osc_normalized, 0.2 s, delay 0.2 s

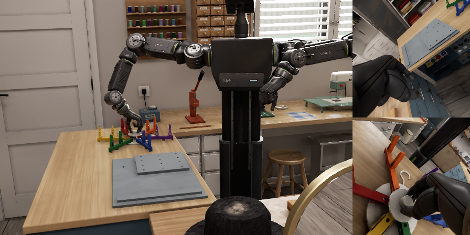R 90 -519 54, -1 -1 -100, -39 92 -1, 19, tips 14 22 105, 18 55 106, 4 51 106, -8 33 56, -18 32 50. L 422 98 246, 0 0 -100, -47 88 0, 12, tips 13 -22 105, 12 -57 106, 6 -37 62, -9 -33 56, -18 -33 50. Base. Camera 1788 1 557, -95 -17 -24, -17 98 -4

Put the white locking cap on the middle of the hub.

[-0.001, -0.002, -0.026, 0.000, 0.000, 0.000, 0.91, 0.000, 0.000, 0.000, 0.000, 0.000, 0.000, 0.000, 0.000, 0.000, 0.000, 0.000, 0.000, 0.000, 0.000, 0.000, 0.000, 0.000, 0.000, 0.000, 0.000, 0.000, 0.71, 0.000, 0.000, 0.000, 0.000, 0.000, 0.000, 0.000, 0.000, 0.000, 0.000, 0.000, 0.000, 0.000, 0.000, 0.000, 0.000, 0.000, 0.000]
